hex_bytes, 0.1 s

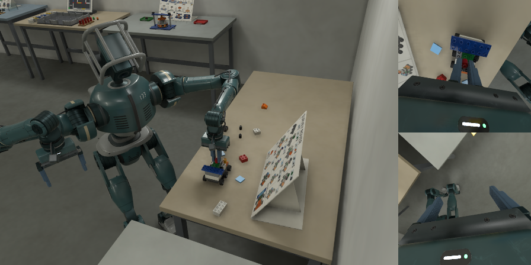R -497 691 782, 0 100 0, -81 0 -58, 110. L 12 882 1046, 1 100 1, -91 0 41, 14. Base. Camera 996, -4 58 82, 100 7 0

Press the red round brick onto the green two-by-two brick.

80080080080080080000080F80080D800800800FF0800800800
